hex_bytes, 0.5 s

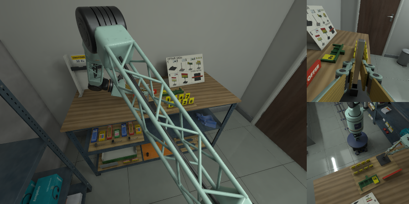R -65 538 784, 89 38 25, 27 0 -96, 15. Base. Camera 710, 0 63 78, 100 0 0

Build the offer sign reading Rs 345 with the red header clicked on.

77280D82E7E88207FDFFF800800800
